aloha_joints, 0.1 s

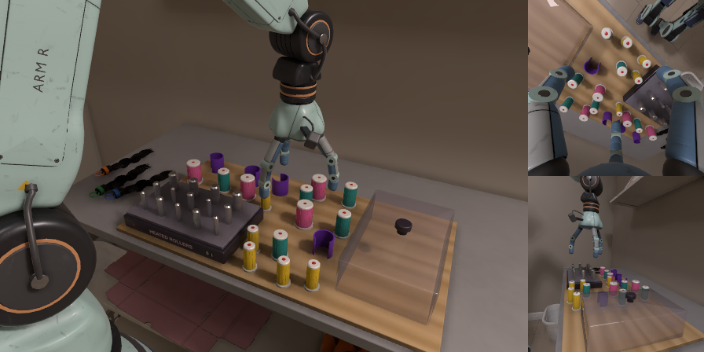R joints 30 8 113 5 52 -123, 354 -203 218, 0 0 -100, 0 100 0, 127, tips 0 -72 148, 62 36 149, -62 36 149. Torso joints 277. Base. Camera -234 -344 578, 81 27 -51, 32 -95 0
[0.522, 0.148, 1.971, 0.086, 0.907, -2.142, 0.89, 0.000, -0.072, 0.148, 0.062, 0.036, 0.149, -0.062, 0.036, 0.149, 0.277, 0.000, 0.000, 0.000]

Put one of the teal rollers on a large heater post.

[0.508, 0.172, 2.003, 0.088, 0.849, -2.133, 0.82, 0.000, -0.066, 0.147, 0.057, 0.033, 0.147, -0.057, 0.033, 0.147, 0.277, 0.000, 0.000, 0.000]
